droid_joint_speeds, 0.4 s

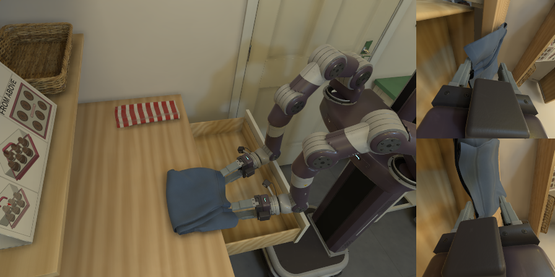R joints -10 68 60 59 -4 -84 -91, 523 -93 854, 95 23 -23, 22 6 97, 60. L joints -20 78 38 75 10 -87 92, 526 61 850, 96 -16 -24, 24 -5 97, 62. Torso joints 820. Base. Camera 813 518 1755, -22 -66 -72, -97 24 7

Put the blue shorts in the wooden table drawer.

[0.05, 0.22, -0.05, -0.16, -0.04, -0.04, 0.00, 0.06, -0.02, 0.23, -0.04, -0.21, 0.02, -0.03, 0.00, 0.06, 0.000, 0.000, 0.000, 0.000]
